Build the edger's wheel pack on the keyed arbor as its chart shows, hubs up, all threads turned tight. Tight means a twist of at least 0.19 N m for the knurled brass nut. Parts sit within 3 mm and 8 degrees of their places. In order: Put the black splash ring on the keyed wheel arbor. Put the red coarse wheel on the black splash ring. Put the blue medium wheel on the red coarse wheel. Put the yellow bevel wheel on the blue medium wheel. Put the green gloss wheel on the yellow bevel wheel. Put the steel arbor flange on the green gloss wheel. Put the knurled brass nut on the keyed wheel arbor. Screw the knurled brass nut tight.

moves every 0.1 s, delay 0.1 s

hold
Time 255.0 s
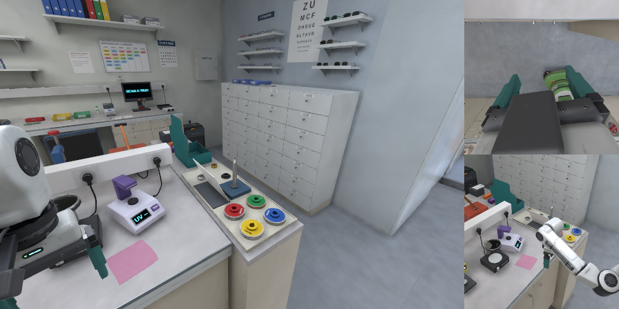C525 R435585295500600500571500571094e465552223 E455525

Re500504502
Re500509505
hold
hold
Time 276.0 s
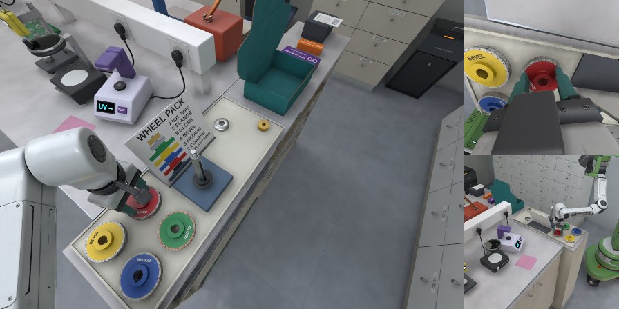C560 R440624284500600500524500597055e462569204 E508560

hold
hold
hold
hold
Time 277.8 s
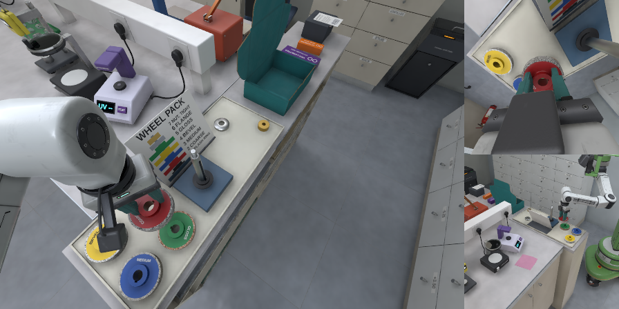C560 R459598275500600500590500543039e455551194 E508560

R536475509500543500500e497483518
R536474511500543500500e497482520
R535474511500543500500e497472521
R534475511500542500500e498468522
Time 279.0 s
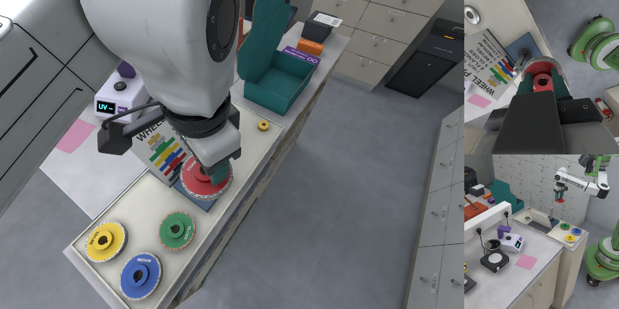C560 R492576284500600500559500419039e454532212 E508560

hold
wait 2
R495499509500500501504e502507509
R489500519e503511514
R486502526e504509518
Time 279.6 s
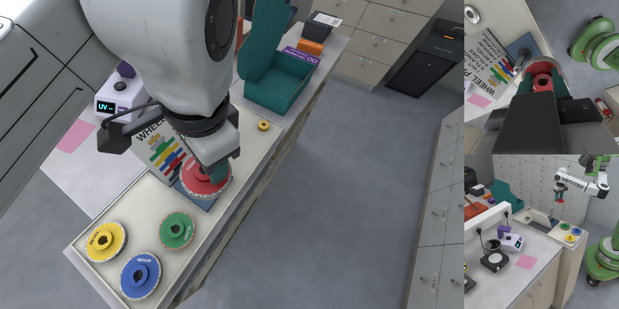C560 R491576285500600500559500419039e454533213 E508560

R485502526e505511518
R486505524
R489507520
R494513512e501499505
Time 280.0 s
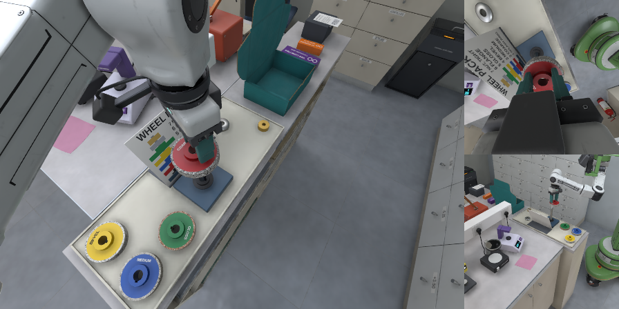C560 R485578296500600500559500420040e456538221 E508560

R498517504e500501500
R499517500e499502496
R500514499e499501496
R500512499501500499500e499504495
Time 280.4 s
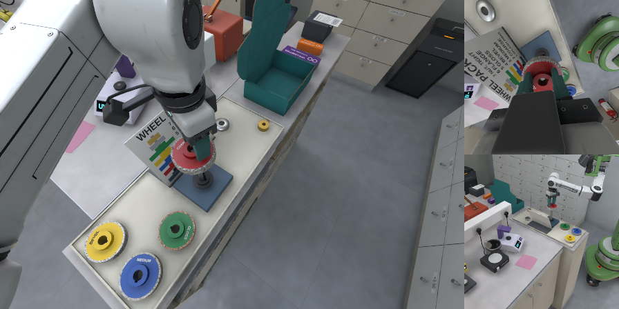C560 R483585299500600500559500420040e456539222 E508560

R500511500502500497500e499510492
R500512500505500493500e499518486
R500514500507500489500e499523479
R500515500509500487500
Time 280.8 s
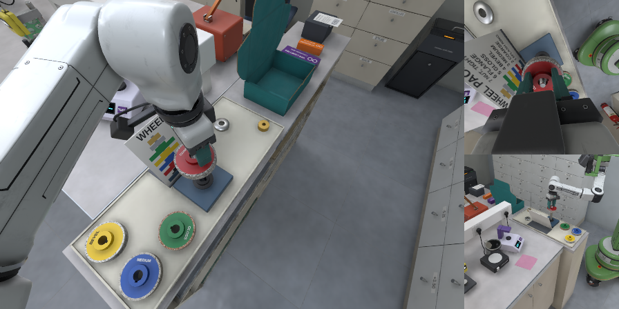C560 R483590299505600504559500419040e456543219 E508560

R500515500510500487500
R500516500510500487500e508541476
R500517500510500486500e511542477
R500517499510500486500
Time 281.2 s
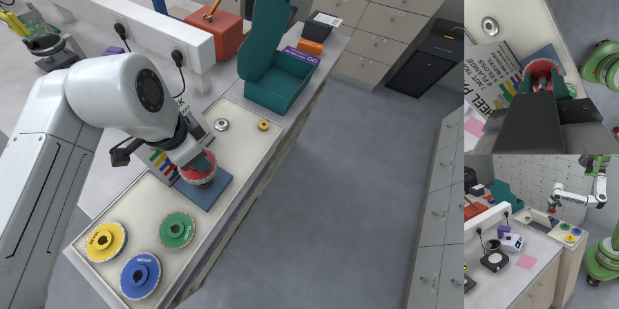C560 R483597299524595518559500419039e458557209 E508560

R500516499510499486500
R500516499510499487500
R500518499509500488500
R500518500506500491500
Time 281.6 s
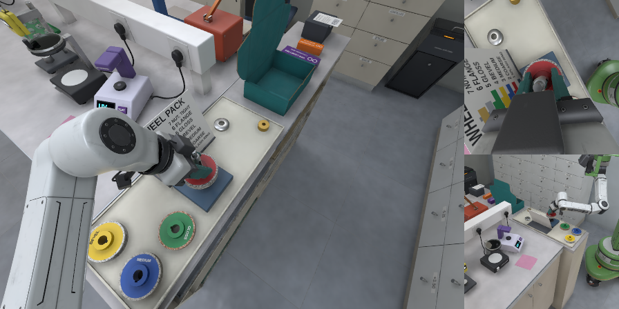C560 R483604299543585532559500420039e464572200 E508560

R500515500503499494500
R500512500501499498500
R500512500499499501500
R501510500
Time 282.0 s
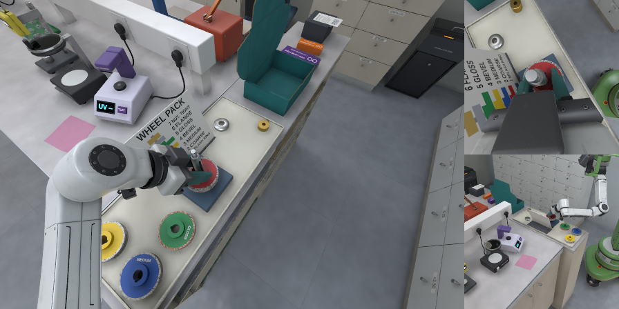C560 R483609299551577537559500419039e468580198 E508560

R501506500499499502515
hold
hold
hold
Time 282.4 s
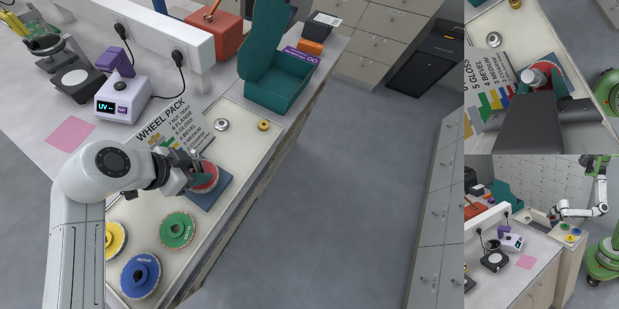C560 R483611299550578537559500419041e468580198 E508560

hold
hold
hold
hold
R494492495
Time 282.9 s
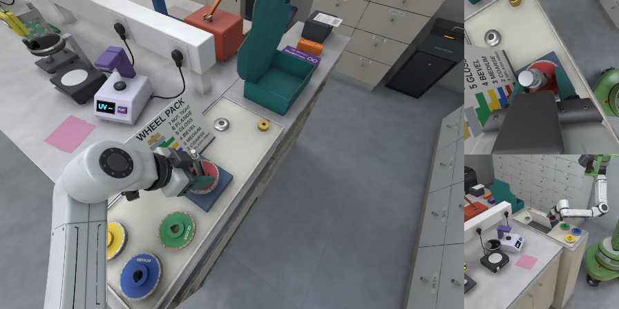C560 R483612299549579537560500420054e468580197 E508560

R487483490e493488493
R481476485
R479477481498500501500
R480486476496500504500
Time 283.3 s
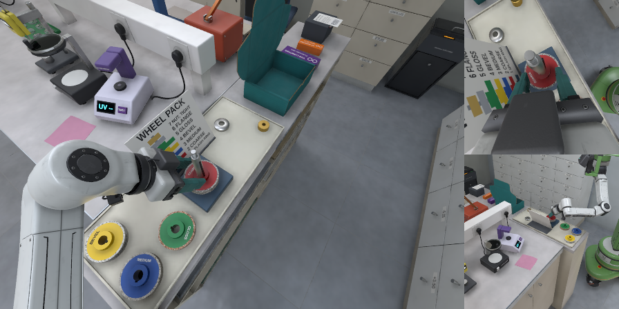C560 R477605294549579537560500420054e466577195 E508560

R482496471495501508500
R482505464492501511500e494485476
R481509459490500513500e495483472
R480511455489500514500e497484470
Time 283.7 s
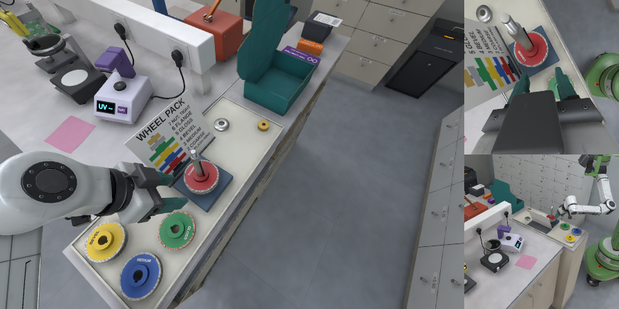C560 R469604281538588528559500420054e463571187 E508560

R479512453489500515500e499485470
R478513452489500515500e500484471
R478513453489500515500
R480512456489500514500
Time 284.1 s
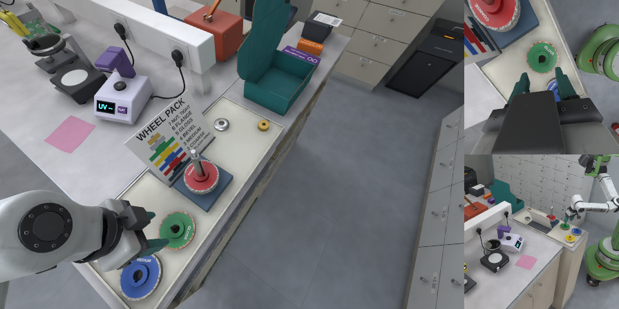C560 R460609261518597514560501420054e463564174 E508560

R482511461490500512500
R487508471493500509500
R491506480495500506500
R495503489497500503500
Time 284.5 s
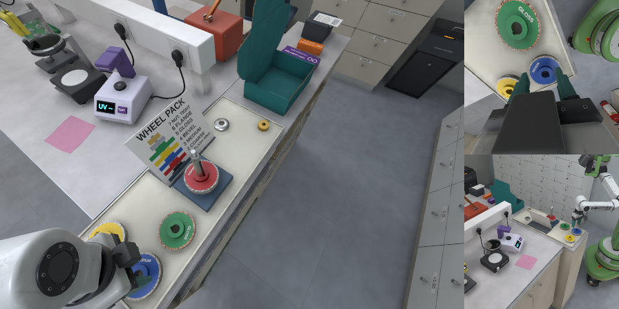C560 R453614246502600502560500420054e465560164 E508560

hold
hold
hold
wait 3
R501512501
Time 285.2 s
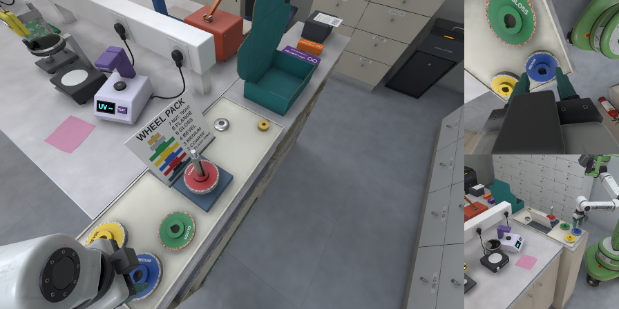C560 R452614244500600500560500420054e465559163 E508560

R501524501500500501500
R500526501
R500520500
R500511500
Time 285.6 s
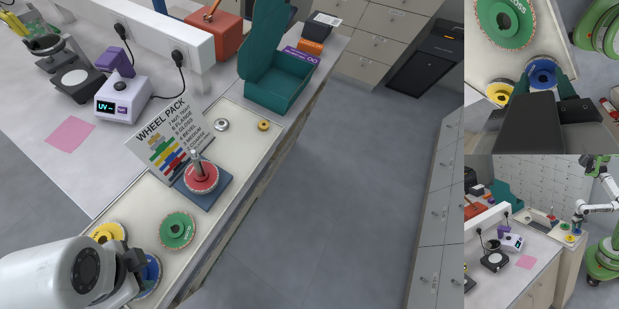C560 R452623244500600500560500420054e466563163 E508560

hold
hold
R500500499500500500475
hold
hold
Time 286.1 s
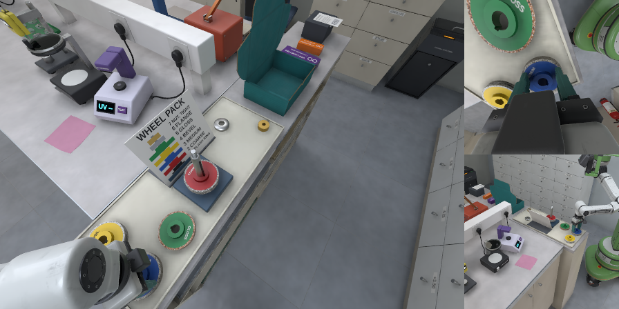C560 R453625244500600500560500420054e467565163 E508560

hold
hold
hold
hold
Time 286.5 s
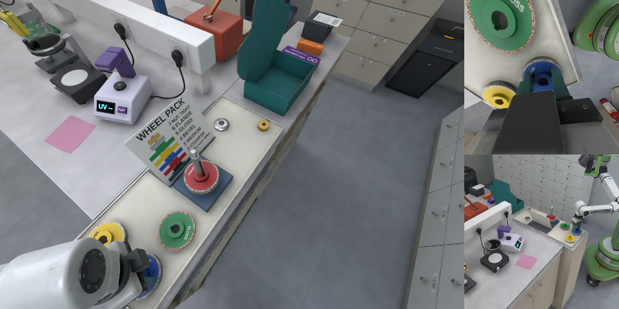C560 R453625244500600500560500420040e467565163 E508560

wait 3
R500488500e496491499
R500476501
R501467507500497500500
R503464515500492500500
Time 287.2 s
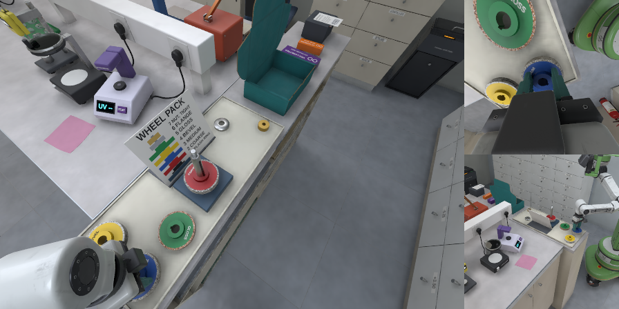C560 R453620244500600500560500420039e466561163 E508560

R504466525500486500500
R505470533500481500500
R506470540500477500500e485487540
R507468544500475500500e483473543
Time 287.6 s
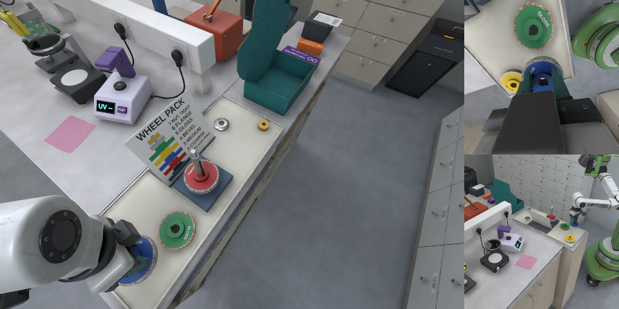C560 R454606254500600500574500433039e461557172 E508560

R507467546500474500500e485470546
R507466546501473501500e489473546
R507466546501473501500e492468546
R507466545500473500500e496470546
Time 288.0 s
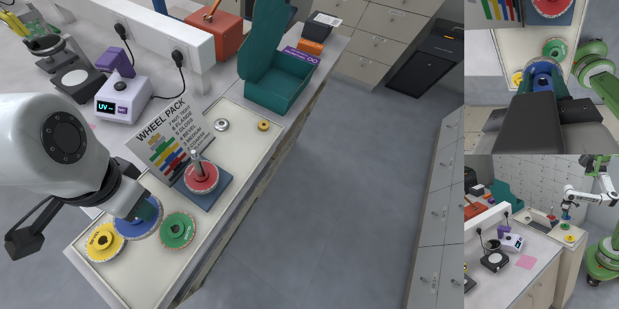C560 R457593273500600500594500465039e454546192 E508560

R506469541500475500500e500477544
R506473536500479500500e502482536
R504479527501484500500
R503485518501489500500e503497519
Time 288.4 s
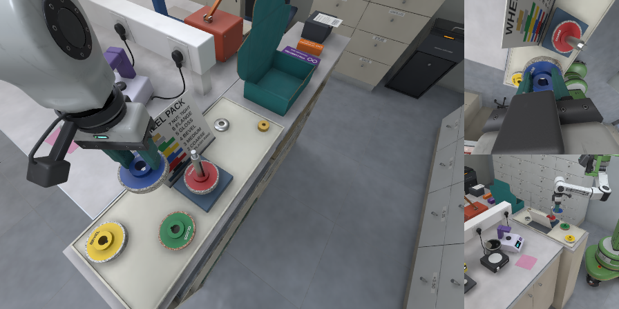C560 R459580291500600500600500501039e454536210 E508560

R501492509500494500500
hold
hold
hold
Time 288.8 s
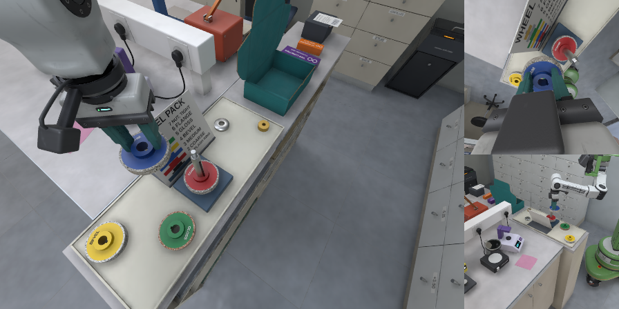C560 R460576296500600500599500512039e454535216 E508560

hold
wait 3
R511500501500500501504
R522501503
R530502505
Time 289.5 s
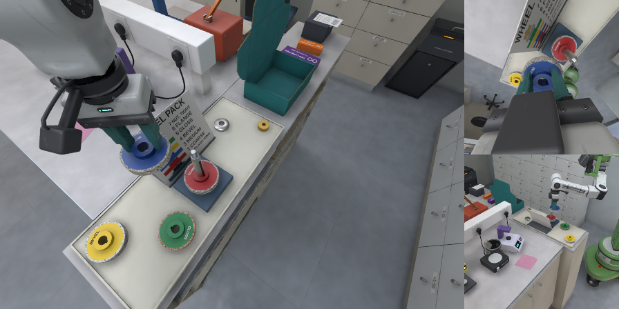C560 R462577296500600500599500512039e455535216 E508560

R531502506
R531502506
R529503505
R521509503e502505506
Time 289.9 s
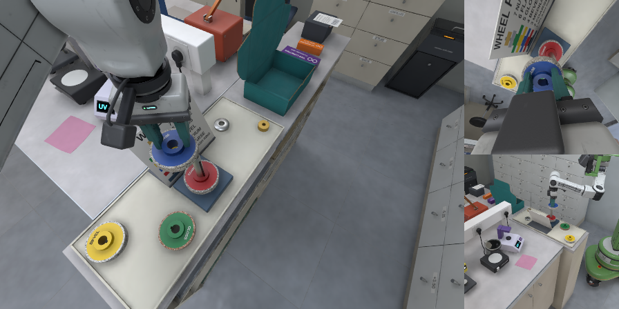C560 R474578299499600500599501512040e456537220 E508560

R513515502e501502503
R505517500e500500500
R502516500e499499497
R500514499e499502496
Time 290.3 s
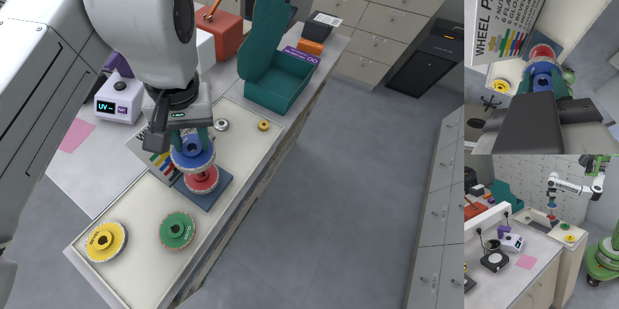C560 R481584300499600500599501511040e456538222 E508560

R500513500501499500500e499504495
R500512500505500500500
R500511500510500501500
R500512499514500501500
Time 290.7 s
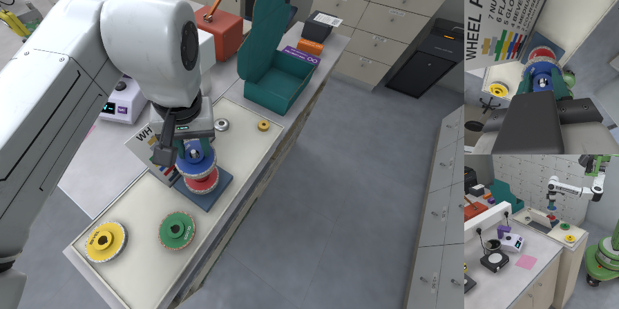C560 R481590300499600503599501512040e456540220 E508560

R500514499516500501500e499527468
R500514499517500502500e502532467
R500514499517500502500e504531466
R500514500517500502500e506529465
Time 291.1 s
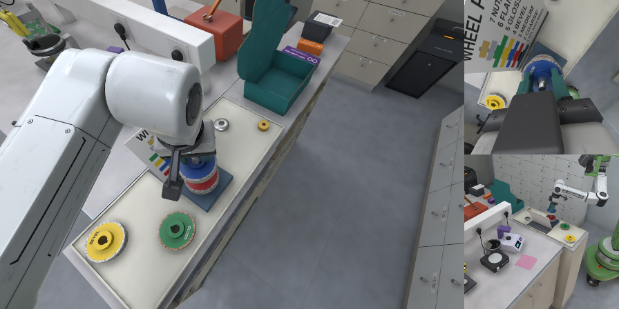C560 R481596300496596526599500512040e456551207 E508560

R500514500517500502500e508528466
R500512500514500502500
R501510499510500501500
R501509500
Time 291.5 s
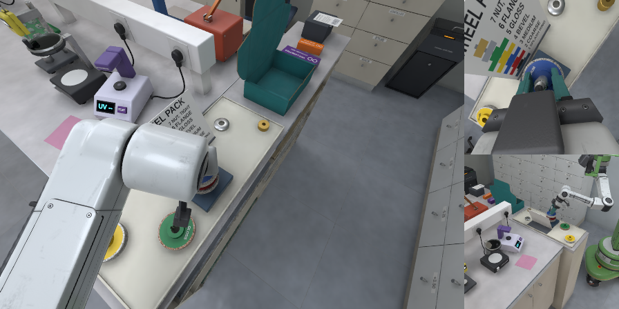C560 R481602300494587548599501512039e459563194 E508560

R501509500
R500506500
R500502500500500500514
hold
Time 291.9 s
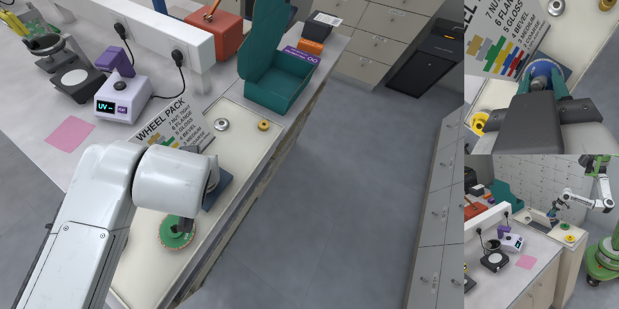C560 R481606300493585552599500512039e461566191 E508560

R500501500499500500500
hold
hold
hold
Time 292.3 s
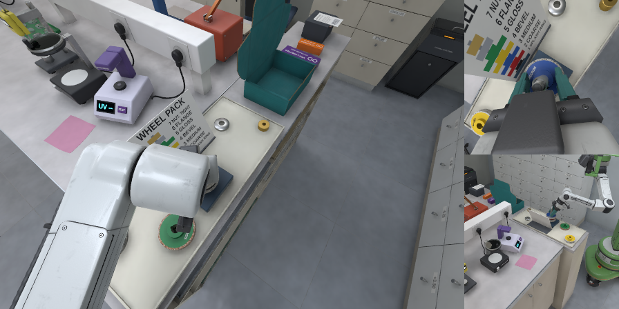C560 R480606300493586551599500512053e461566191 E508560

hold
hold
R502492491
R502482482
R499476475499501500500
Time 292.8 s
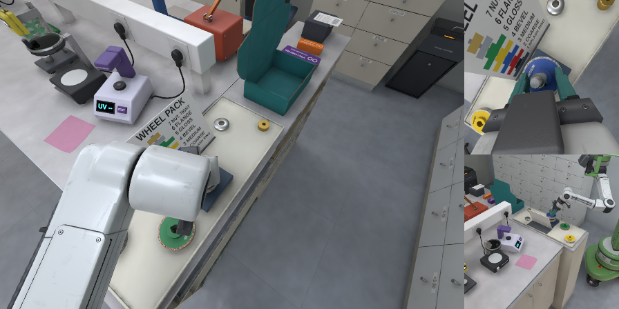C560 R481603298494586551599500512053e461566190 E508560

R495479474498502500500
R485489476495503500500e497484479
R474501478492505499500e498485484
R462510478489507499500e498486486
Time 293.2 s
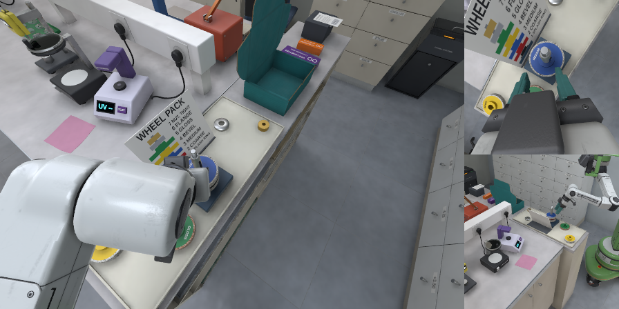C560 R477597287495588547600501508053e460560181 E508560

R453515475487508499500e498487489
R448517473486509500500e497485493
R446518471485510501500e496485498
R446518471485510502500e495485504
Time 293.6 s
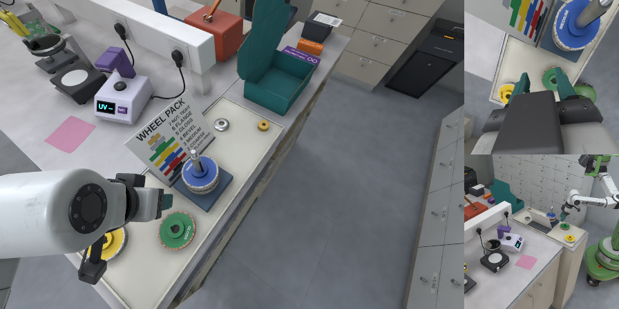C560 R457604276501596530600500496053e459555177 E508560

R447518472485510502500e494485509
R449516474486509502500
R454514476487508502500
R465511481490507503500
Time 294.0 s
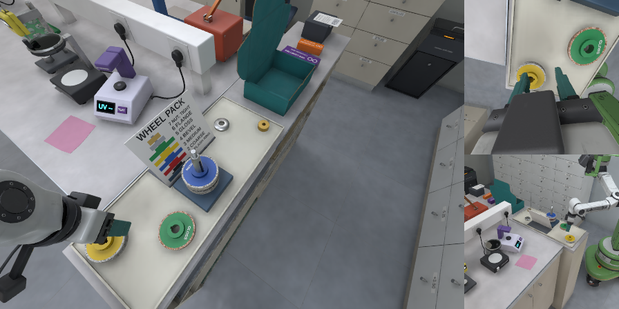C560 R434611264502600509598500482053e457549179 E508560

R477508487494505503500
R488504494497502502500
R496501498
hold
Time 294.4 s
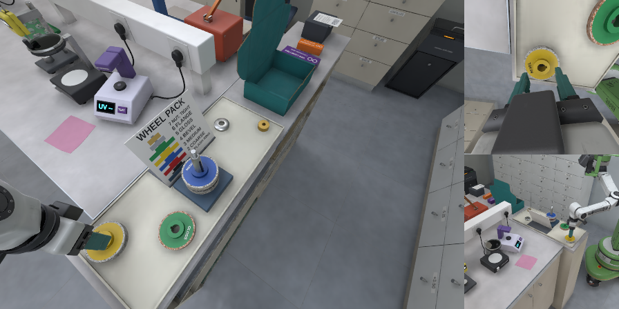C560 R426614260500600500597500476053e456547183 E508560

R501499500500500500500
R500502500
R499512500
R499523500
R500525500e502510503
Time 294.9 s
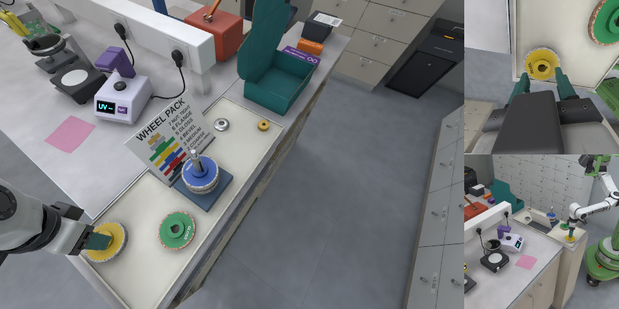C560 R425616260500600500597500476053e456548183 E508560

R500520500
R500510500
hold
R500500500
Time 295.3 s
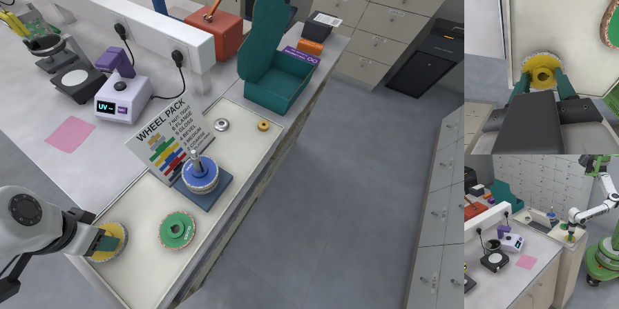C560 R425624260500600500597500476053e457552184 E508560

R500500500500500500476
hold
hold
hold
hold
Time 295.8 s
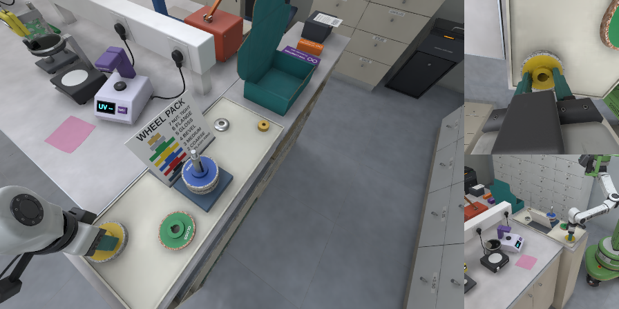C560 R425625260500600500597500476041e457552184 E508560

hold
hold
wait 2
Re503511499
Re505517499
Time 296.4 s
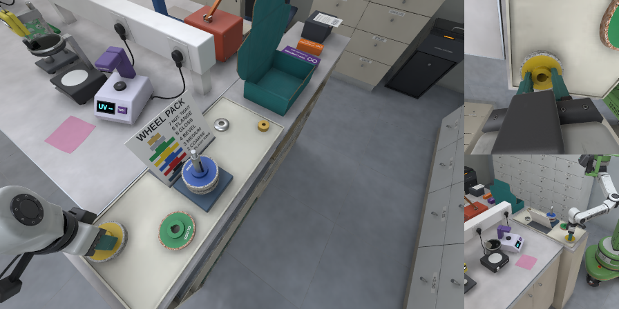C560 R425625260500600500597500476038e457552184 E508560

R500496500e504513499
R500485500
R503473503
R508464509500501500500
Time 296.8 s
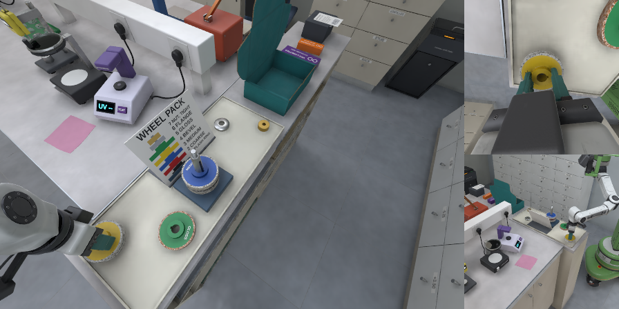C560 R425621260500600500597500476038e458556184 E508560

R515463517500503500500
R522465527500504500500
R529468535500505500500
R534467541500506500500e495484532
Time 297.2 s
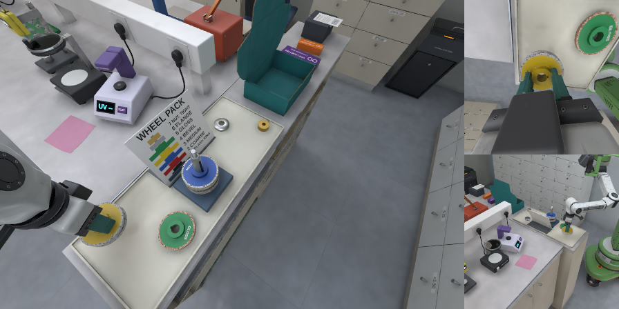C560 R433606269500600500596501472038e456550188 E508560

R536465543500507500500e495479538
R538464544500507500500e497478541
R538465544500506500500e500480542
R537464544500506500500
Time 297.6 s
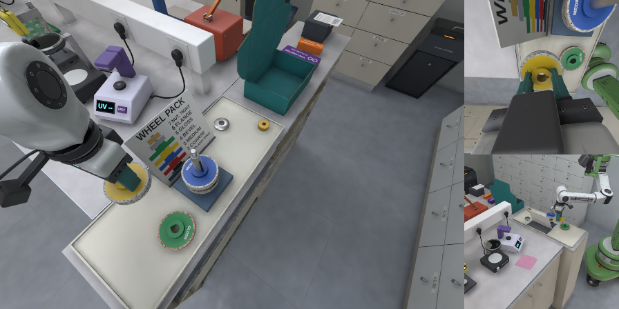C560 R448591287499600500593501463038e454542203 E508560

R535466542500507500500
R531470537500507500500e510499542
R526477531501507500500e512511538
R519487523500509499500e511512529
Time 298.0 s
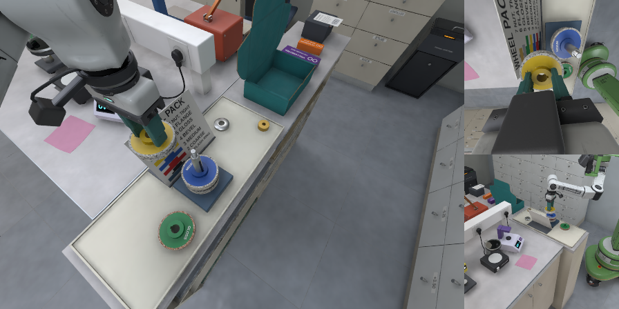C560 R462578304499600500589501454038e456537222 E508560

R512493514500510500500
R506497506
R502499502500502500500
R500499500
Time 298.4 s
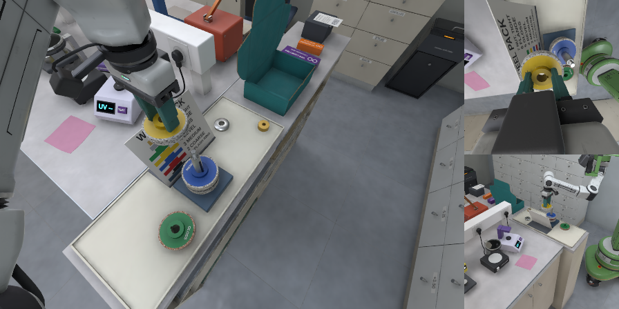C560 R467576310499600500583501445038e459539230 E508560

hold
hold
hold
hold
R500498499
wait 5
R508500492
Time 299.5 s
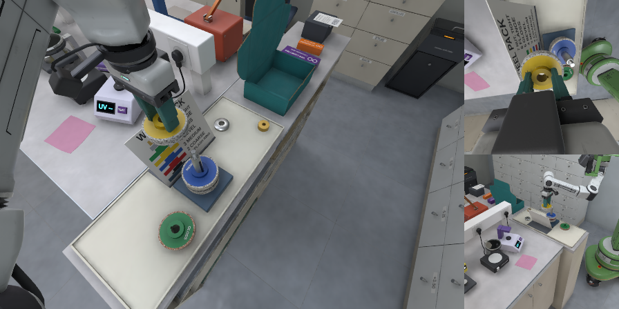C560 R467576310500600500583500444038e459539230 E508560

R517501485501500500500e495500487
R522501480e493497481
R523502479e494493484
R523504480e495496485
